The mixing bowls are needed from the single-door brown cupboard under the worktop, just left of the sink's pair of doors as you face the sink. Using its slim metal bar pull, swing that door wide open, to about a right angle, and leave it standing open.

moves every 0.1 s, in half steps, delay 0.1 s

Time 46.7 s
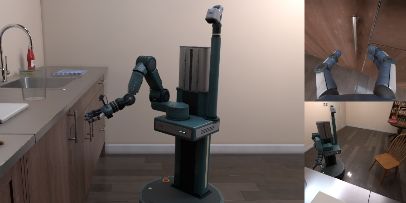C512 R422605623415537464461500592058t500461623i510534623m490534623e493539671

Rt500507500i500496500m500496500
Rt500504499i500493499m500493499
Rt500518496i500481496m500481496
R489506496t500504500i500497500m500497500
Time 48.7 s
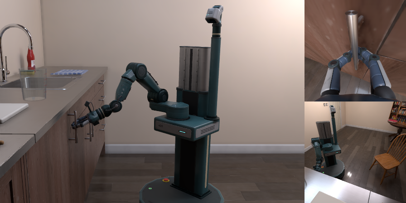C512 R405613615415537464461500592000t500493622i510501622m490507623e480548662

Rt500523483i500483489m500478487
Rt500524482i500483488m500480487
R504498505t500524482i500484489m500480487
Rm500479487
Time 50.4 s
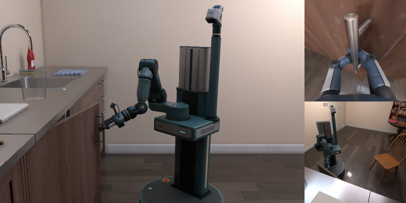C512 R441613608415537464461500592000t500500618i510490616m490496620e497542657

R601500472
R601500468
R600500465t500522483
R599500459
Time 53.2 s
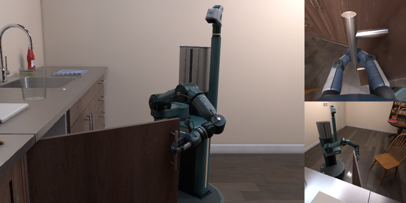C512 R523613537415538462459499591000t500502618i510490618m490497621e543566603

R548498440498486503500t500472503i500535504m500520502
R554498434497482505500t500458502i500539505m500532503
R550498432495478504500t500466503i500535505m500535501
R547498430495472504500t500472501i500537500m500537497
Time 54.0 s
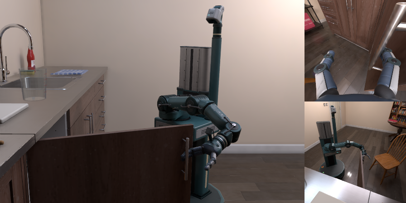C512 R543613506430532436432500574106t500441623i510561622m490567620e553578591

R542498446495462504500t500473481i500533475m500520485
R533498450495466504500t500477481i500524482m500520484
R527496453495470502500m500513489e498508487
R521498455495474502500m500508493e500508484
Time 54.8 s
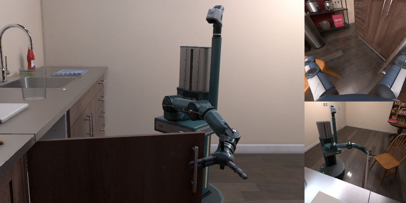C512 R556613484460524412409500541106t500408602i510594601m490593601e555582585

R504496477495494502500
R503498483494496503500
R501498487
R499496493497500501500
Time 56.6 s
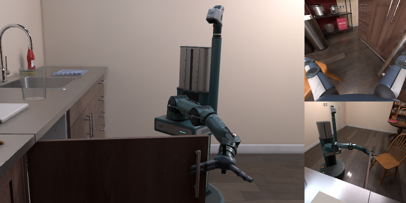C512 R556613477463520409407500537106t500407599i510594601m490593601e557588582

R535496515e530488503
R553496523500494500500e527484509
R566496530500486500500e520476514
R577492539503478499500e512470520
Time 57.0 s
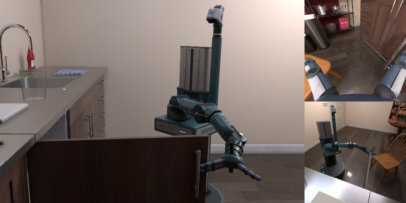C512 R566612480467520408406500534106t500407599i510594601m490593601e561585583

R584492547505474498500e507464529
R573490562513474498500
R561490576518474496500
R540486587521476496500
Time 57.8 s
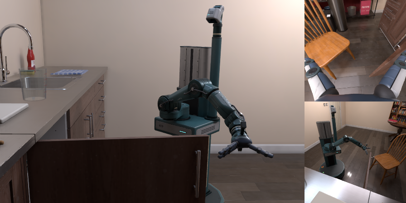C512 R588609511499539408400500501106t500407599i510594601m490593601e557559600

R498492545508494498500
R498496524505496498500
hold
hold
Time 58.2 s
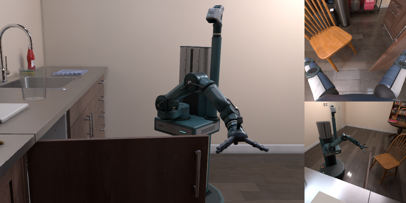C512 R588608519503544410400500496106t500407599i510594601m490593601e553553607

R499498502
hold
hold
hold
R500498500
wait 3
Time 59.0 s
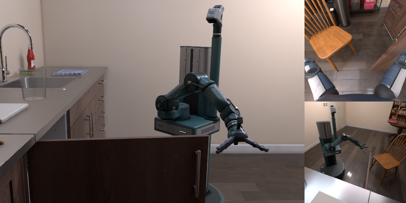C512 R588608519503544410400500497106t500407599i510594601m490593601e553553606

hold
hold
hold
hold
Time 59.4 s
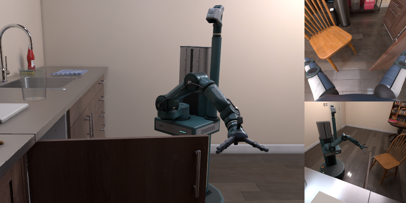C512 R588608519503544410400500497106t500407599i510594601m490593601e553553606

hold
hold
hold
hold
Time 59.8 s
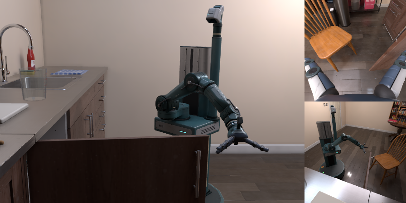C512 R588608519503544410400500497106t500407599i510594601m490593601e553553606

done
